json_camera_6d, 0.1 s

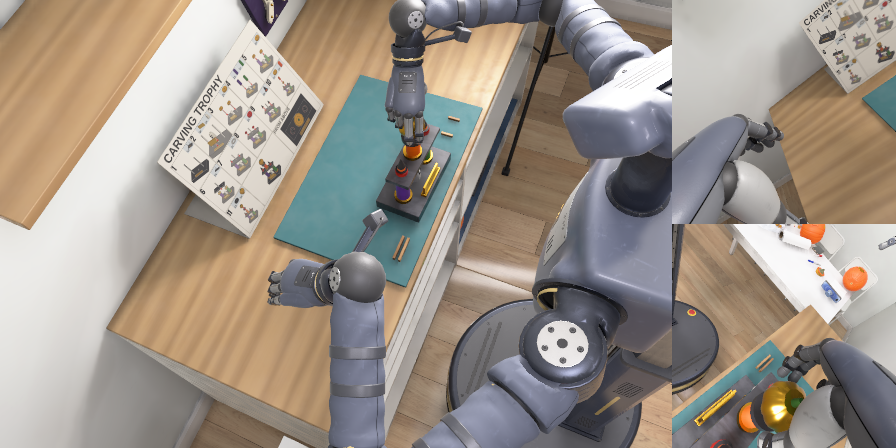R 165 -206 1286, 15 43 89, -12 90 -42, 61, tips 15 9 125, 23 84 126, 6 85 125, -10 40 66, -21 39 60. L -33 115 1025, 14 45 88, 90 31 -30, 96, tips 15 12 123, 21 -106 124, 4 -106 125, -13 -107 122, -28 -104 102. Base. Camera 2114, -13 -45 -88
{"right": {"position": [0.165, -0.206, 1.286], "rotation": [0.981, 0.048, -0.186, -0.123, 0.901, -0.417], "gripper": 0.061, "thumb": [0.015, 0.009, 0.125], "index": [0.023, 0.084, 0.126], "middle": [0.006, 0.085, 0.125], "ring": [-0.010, 0.040, 0.066], "little": [-0.021, 0.039, 0.060]}, "left": {"position": [-0.033, 0.115, 1.025], "rotation": [0.408, -0.838, 0.362, 0.903, 0.312, -0.297], "gripper": 0.096, "thumb": [0.015, 0.012, 0.123], "index": [0.021, -0.106, 0.124], "middle": [0.004, -0.106, 0.125], "ring": [-0.013, -0.107, 0.122], "little": [-0.028, -0.104, 0.102]}, "base": [0.000, 0.000, 0.000]}

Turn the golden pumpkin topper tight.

{"right": {"position": [0.181, -0.220, 1.290], "rotation": [0.981, 0.048, -0.186, -0.123, 0.900, -0.418], "gripper": 0.061, "thumb": [0.015, 0.009, 0.124], "index": [0.023, 0.084, 0.126], "middle": [0.006, 0.085, 0.125], "ring": [-0.010, 0.040, 0.066], "little": [-0.021, 0.039, 0.060]}, "left": {"position": [-0.033, 0.115, 1.024], "rotation": [0.408, -0.838, 0.362, 0.903, 0.312, -0.296], "gripper": 0.096, "thumb": [0.015, 0.012, 0.123], "index": [0.021, -0.106, 0.124], "middle": [0.004, -0.106, 0.125], "ring": [-0.013, -0.107, 0.122], "little": [-0.028, -0.104, 0.102]}, "base": [0.000, 0.000, 0.000]}
